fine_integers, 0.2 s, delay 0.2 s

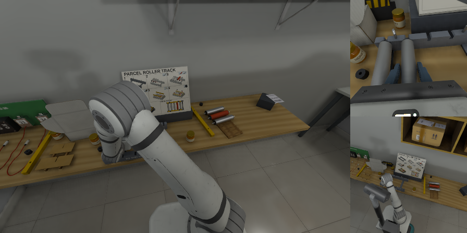R 527 365 44, 76 5 -65, 6 -100 0, 43. Base. Head -9 43. Camera 6 137 692, 73 -12 -68, -16 -99 0
52655,36496,4412,-28293,-815,-12992,4332,0,0,0,-1575,7425

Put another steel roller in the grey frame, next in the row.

52645,36401,5988,-28299,-810,-12963,4332,0,0,-1,-1572,7427
